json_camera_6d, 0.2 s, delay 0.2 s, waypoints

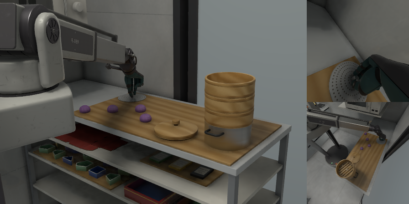R -103 -45 1731, 3 95 31, 30 -30 90, 11, tips 15 35 122, 24 62 122, 6 59 123, -9 31 78, -18 33 70. Base. Camera 523, -2 -95 -31
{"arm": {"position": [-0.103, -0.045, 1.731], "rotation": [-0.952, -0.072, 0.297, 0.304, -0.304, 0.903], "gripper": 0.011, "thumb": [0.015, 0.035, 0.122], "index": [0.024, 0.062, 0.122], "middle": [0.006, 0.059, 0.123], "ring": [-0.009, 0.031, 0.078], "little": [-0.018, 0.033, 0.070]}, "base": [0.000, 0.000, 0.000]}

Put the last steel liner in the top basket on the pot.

{"arm": {"position": [-0.103, -0.055, 1.728], "rotation": [-0.952, -0.072, 0.297, 0.304, -0.304, 0.903], "gripper": 0.000, "thumb": [0.016, 0.043, 0.119], "index": [0.023, 0.060, 0.122], "middle": [0.006, 0.054, 0.121], "ring": [-0.009, 0.030, 0.073], "little": [-0.016, 0.031, 0.065]}, "base": [0.000, 0.000, 0.000]}
